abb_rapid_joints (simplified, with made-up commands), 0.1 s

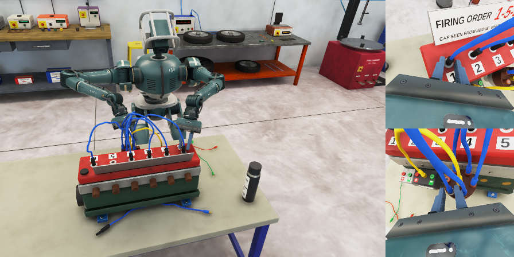R joints 115 61 -114 113 75 -44 38, 550 -220 216, 65 28 -71, 39 -92 -2, 22. L joints 100 10 -96 54 88 -50 19, 706 -8 251, 60 -35 -72, -50 -87 1, 24. Torso joints 231. Base. Camera 1606 -260 954, -80 25 -54, 27 96 5
T_ROB_R: MoveAbsJ [114.7,60.9,-113.9,112.9,74.6,-44.4,38.5], v10, fine, tool0;
T_ROB_R: g_MoveTo 22.1;
T_ROB_L: MoveAbsJ [100.4,9.6,-96.1,54.3,88.3,-50.1,19.1], v10, fine, tool0;
T_ROB_L: g_MoveTo 24.4;
Set_torso [231.3];
Set_base [0.0,0.0,0.0];

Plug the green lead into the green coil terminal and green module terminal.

T_ROB_R: MoveAbsJ [115.0,61.3,-113.9,113.3,74.7,-44.7,38.4], v20, fine, tool0;
T_ROB_L: MoveAbsJ [100.5,9.9,-96.1,55.0,88.1,-50.1,19.5], v30, fine, tool0;
Set_base [-0.1,-0.1,0.0];
